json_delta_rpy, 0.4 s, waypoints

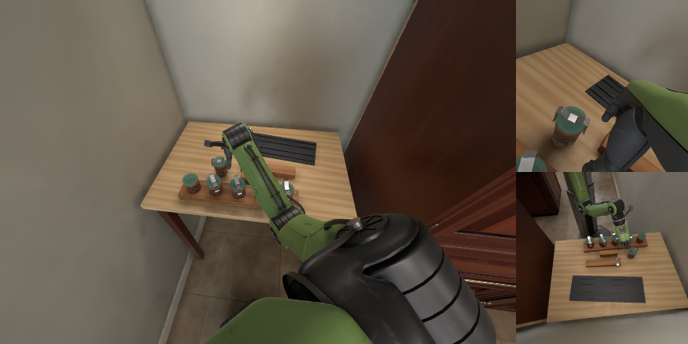R 607 -249 150, 8 15 -99, 85 -53 -1, 43, tips 15 7 125, 15 86 126, 6 43 74, -10 40 66. Base. Camera 113 -44 698, 52 -36 -77, -57 -82 0

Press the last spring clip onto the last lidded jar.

{"arm": {"position": {"x": 21.1, "y": -80.8, "z": -32.7}, "rotation": {"roll": 1.4, "pitch": -1.4, "yaw": -13.9}, "grip": 0.49, "thumb": {"thumb_x": -0.6, "thumb_y": -2.4, "thumb_z": -0.5}, "index": {"index_x": 0.3, "index_y": 3.3, "index_z": -0.8}, "middle": {"middle_x": 1.0, "middle_y": 0.1, "middle_z": 0.2}, "ring": {"ring_x": 0.3, "ring_y": 0.0, "ring_z": 1.0}}}
